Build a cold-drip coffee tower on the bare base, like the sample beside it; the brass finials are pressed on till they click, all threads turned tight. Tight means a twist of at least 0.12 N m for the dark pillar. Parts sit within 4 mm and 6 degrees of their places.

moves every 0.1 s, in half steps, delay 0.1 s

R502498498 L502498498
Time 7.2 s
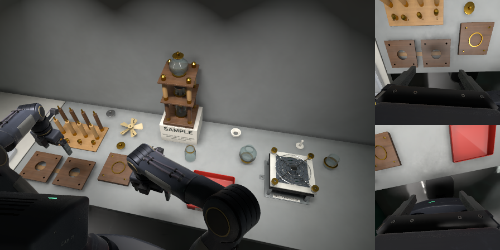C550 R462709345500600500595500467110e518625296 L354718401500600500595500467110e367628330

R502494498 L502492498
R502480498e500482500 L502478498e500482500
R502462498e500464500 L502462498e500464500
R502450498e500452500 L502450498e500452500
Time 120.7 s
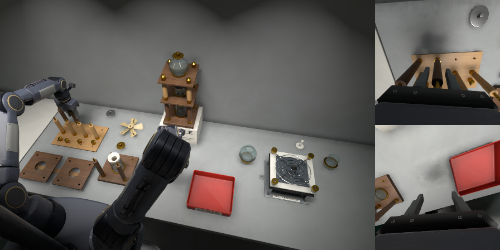C550 R477731383500600501590500456072e483618326 L336750478500600500593500465040e328657408

L500496500500500500460
hold
L502498498
hold
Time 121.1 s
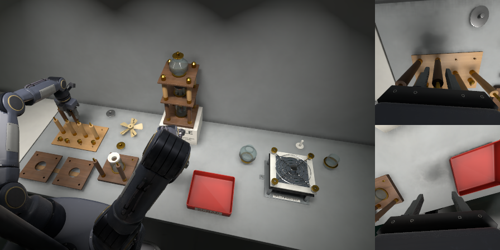C550 R477731383500600501590500456072e483618326 L336749479500600499593500465040e328658408

hold
hold
hold
hold
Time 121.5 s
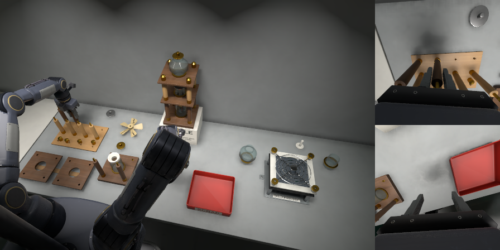C550 R477731383500600501590500456072e483618326 L336750478500600499593500464022e328657408

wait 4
L500478498
L500454498
L502420498502498500500
L508400492500492500500
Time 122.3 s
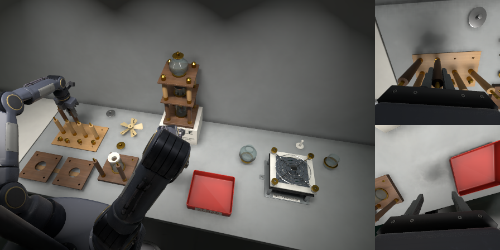C550 R477731383500600501590500456072e483618326 L336745479500600500593500465021e328655407

L528394477500474500500
L547404463500456500500
L559412454500442500500
L566420448500434498500
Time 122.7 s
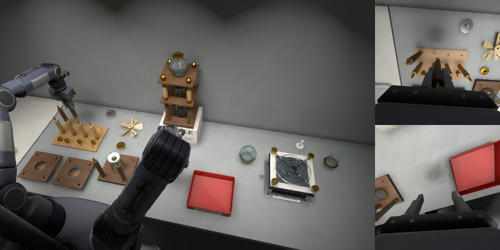C550 R477731383500600501590500456072e483618326 L341726475500600500598500481021e331643401

L575440442500426498500
L585460438500418500500
L590478435498412500500
L593492430498410500500
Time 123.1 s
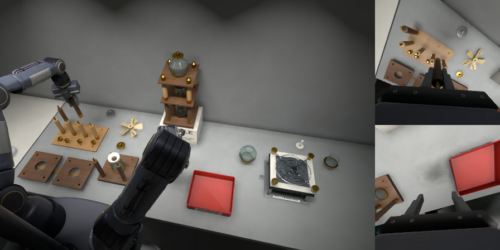C550 R477731383500600501590500456072e483618326 L357713464500600500595500532021e338630391

L591506431500410500500
L589512431500410500500
L589520431500410500500
L590526433500412500500
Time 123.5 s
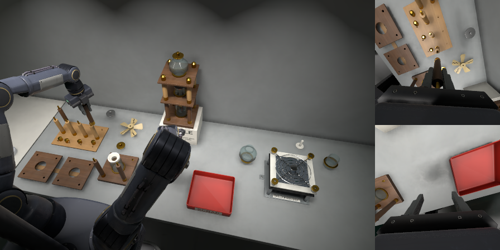C550 R477731383500600501590500456072e483618326 L376714450500600500557500582021e348623384

L590532433500412500500
L586532436500414500500
L586534434500414500500e564502475
L588534433500412498500e569506470
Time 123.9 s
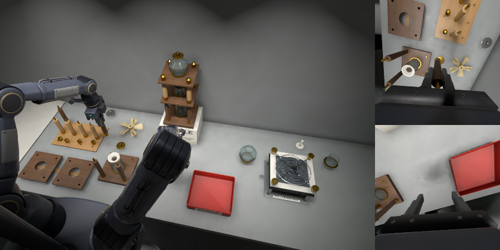C550 R478731383500600501590500456072e483618326 L395720437500600500500500600021e362621378

L586532436502414498500e574510465
L583530439500418500500e585514457
L571528443500428500500e589518449
L559524454500440500500e584522446
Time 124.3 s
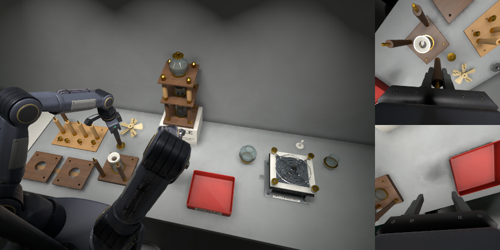C550 R478731383500600501590500456072e483618326 L413727424500600500443500582021e378623371

L540516469500458500500e566520455
L524508480500474500500e547518465
L508502490e524510480
hold
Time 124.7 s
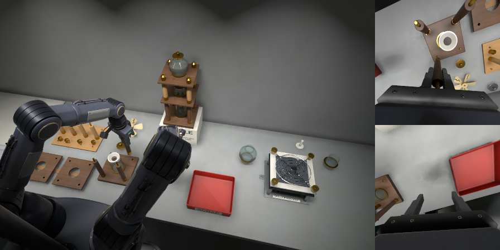C550 R478731383500600501590500456072e483618327 L423731417500600500419500559021e392627361

L498498498500500500500
L498498498
hold
hold
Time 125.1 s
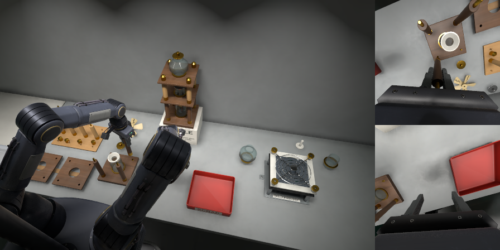C550 R478731383500600501590500456072e483618326 L423731417500600500418500558021e393627360

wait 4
L498514500e513510501
L498532500e529524500
L498550500e540536497
L498556498e544542496
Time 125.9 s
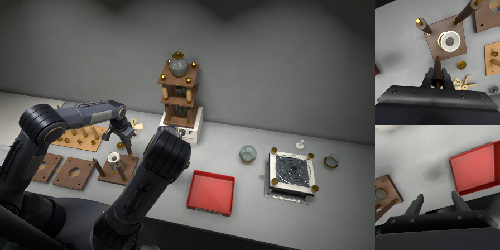C550 R478731383500600501590500456072e483618326 L423734417500600500418500558021e395630360

L496546499e536536498
L496528501e522524499
L498514498e511514502
L498510498
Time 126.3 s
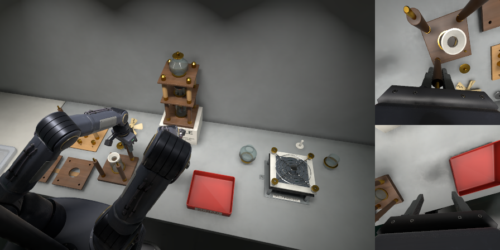C550 R478731383500600501590500456072e483618326 L423744418500600500419500558021e403636360

hold
L498500500
hold
hold
L498500500500544500500
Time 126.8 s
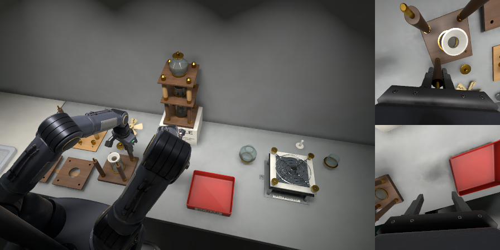C550 R478731383500600501590500456072e483618326 L423745417500600500419500558021e403637360

L498500500500590500500
L498500500500614500500
L498500500500616498500
L498500500500616498500
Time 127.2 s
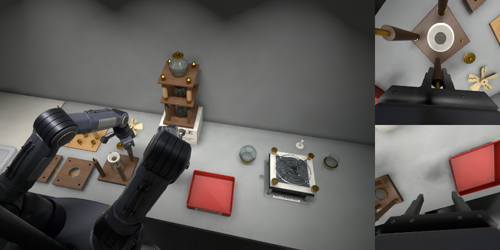C550 R478731383500600501590500456072e483618326 L423745417500600500456500590021e399635364

L498500500500616498500
L498500500500618498500
L498500500500618498500
L498500500500618498500
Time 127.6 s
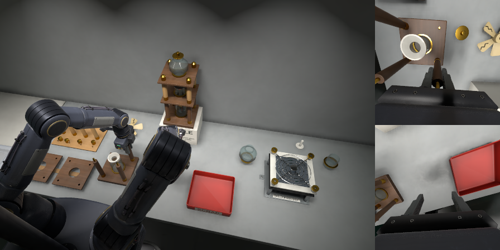C550 R478731383500600501590501456072e483618326 L423745417500600500535500594021e392632370

L498500500500616500500
L498500500500618500500
L498500500500618500500
L498500500500618500500
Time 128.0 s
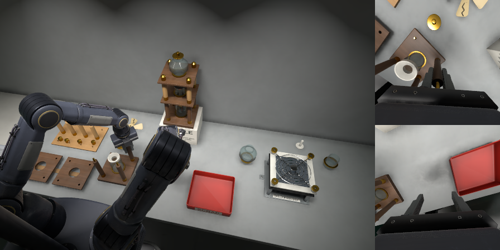C550 R478731383500600501590501456072e483618326 L423745417500600500592500539021e385631376

L498500500500616500500
L498500500500616500500
L498500500500616500500
L498502500500616500500
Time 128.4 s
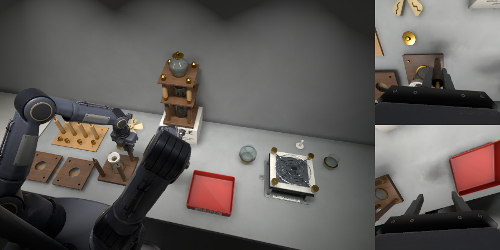C550 R478731383500600501590501456072e483618326 L423745417500600500591500458021e378632383

L498502500500618500500
L498502500500616500500
L498502500500616500500
L498502500500614500500
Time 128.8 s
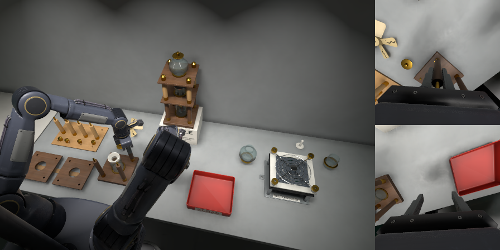C550 R478731383500600501590500456072e483618326 L423745417500600500531500405021e371635389

L498502500500616500500
L498502500500616500500
L498502500500618500500
L498502500500616500500
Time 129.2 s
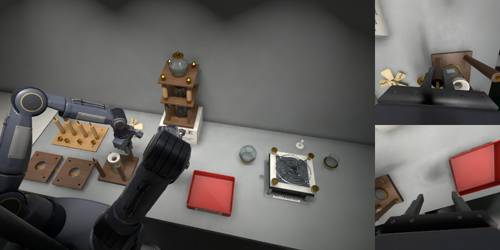C550 R478731383500600501590500456072e483618326 L423745417500600500452500412021e365638395

L498502500500616500500
L498502500500618500500
L498502500500618500500
L498502500500618500500
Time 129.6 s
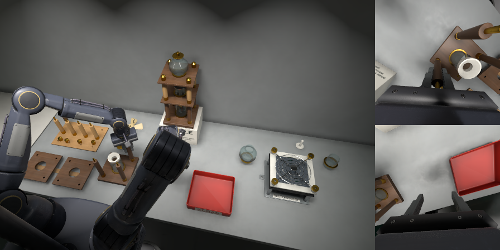C550 R478731383500600501590500456072e483618326 L423745417500600500403500474021e361643399

L498502500500614500500
L498502500500618500500
L498502500500610500510
L498502500500572500509
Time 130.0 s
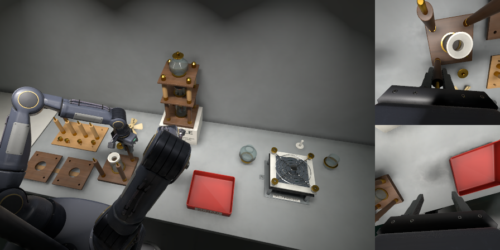C550 R478731383500600501590500456072e483618326 L423746417500600500415500553021e357647403

L498502500500530500500
hold
hold
hold
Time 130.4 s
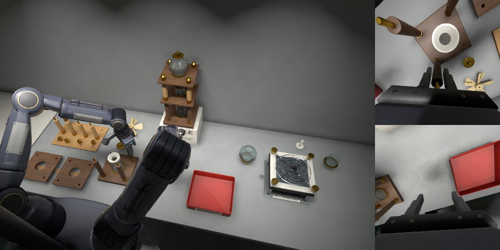C550 R478731383500600501590500456072e483618326 L423746418500600500436500577030e355650405

L500498498502494500500
L500498498502456500500
L498498498500414500500
L498498498500390498500
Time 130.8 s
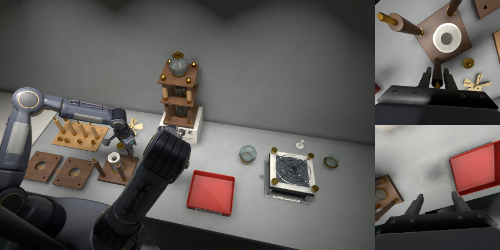C550 R478731383500600501590500456072e483618326 L423746418500600500428500569030e356649404

L498498498500386500500
L498498498500384500500
L500498498500382500500
L500498498500386500500
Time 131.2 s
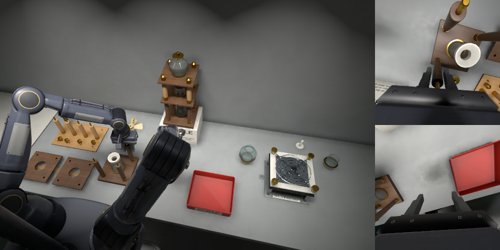C550 R478731383500600501590500456072e483618326 L423746418500600500400500496030e360644400

L498498498500386500500
L498498498500386500500e521484483
L498498498500388500500
L498498498500384500500
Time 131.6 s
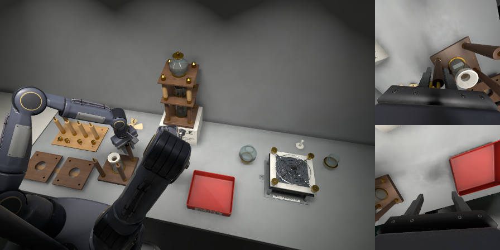C550 R478731383500600501590500456072e483618326 L423746418500600500434500425030e364639396

L500498498500382500500
L500498498500384500500
L498498498500384500500
L498500498500388500500
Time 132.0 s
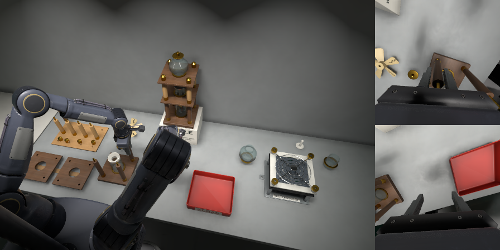C550 R478731383500600501590500456072e483618327 L423746418500600500511500401030e370636391

L498500498500384500500
L498498498500386500500
L498498498500386500500
L498498498500386500500
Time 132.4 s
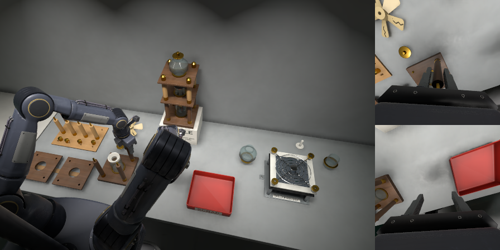C550 R478731383500600501590500456072e483618327 L423746418500600500580500440030e376633385

L498500498500388500500
L498498498500384500500
L498498498500384500500
L500498498500386500500
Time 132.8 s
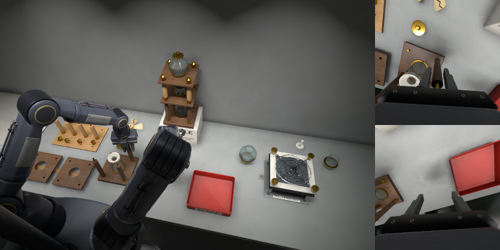C550 R478731383500600501590500456072e483618327 L423746418500600500598500518030e383632379

L500500498500388500500
L498500498500384500500
L498500498500386500500
L498498498500384500500
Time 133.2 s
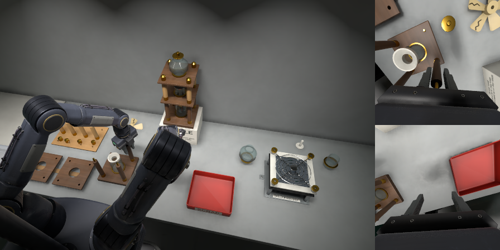C550 R478731383500600501590500456072e483618327 L423746418500600500555500583030e390632372

L498498498500386500500
L498498498500384500500
L498498498500386500500
L498498498502386500500
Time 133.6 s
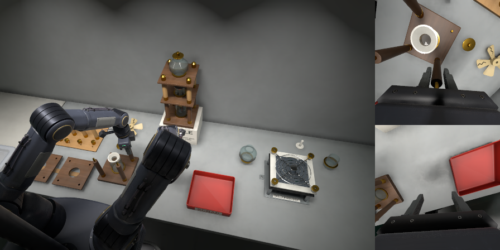C550 R478731383500600501590500456072e483618327 L423746418500600499476501597030e397634366

L497500497500396500500
L498500498500432500500
L498498500500474500500
L498498498
